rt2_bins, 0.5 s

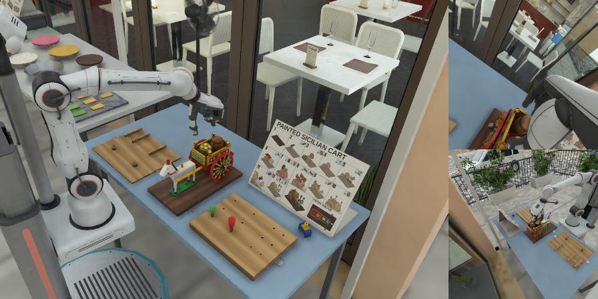R 565 -27 212, 1 1 -100, 99 14 1, 51, tips 22 17 177, 22 116 178, 9 62 105, -14 57 94, -30 56 85. Base. Camera -170 -1114 1048, 50 64 -59, 80 -59 3

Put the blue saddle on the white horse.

0 128 129 128 128 128 128 160 128 128 128 128 128 128 128 128 128 128 128 128 128 128 128 125 98 132
